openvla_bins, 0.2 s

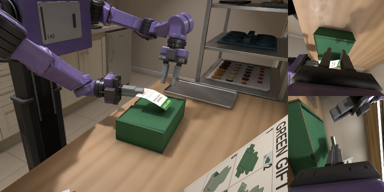R -13 -13 762, 98 11 -15, 4 -90 -42, 0. L 92 -54 829, -19 97 12, 90 22 -38, 31. Base. Camera 443, 4 -90 -43

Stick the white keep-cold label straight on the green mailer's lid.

126 137 133 134 123 140 0 119 142 109 128 126 127 85 128 128 128
